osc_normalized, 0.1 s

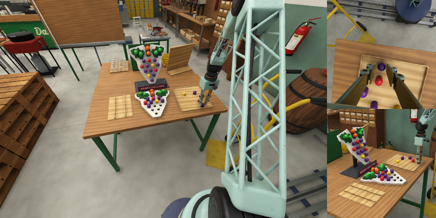R 771 -338 871, 0 0 -100, 0 100 0, 40. Camera 59 191 1591, 69 -17 -70, -23 -97 0

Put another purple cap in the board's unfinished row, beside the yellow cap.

[-0.001, 0.000, -0.006, 0.000, 0.000, 0.000, 0.55]
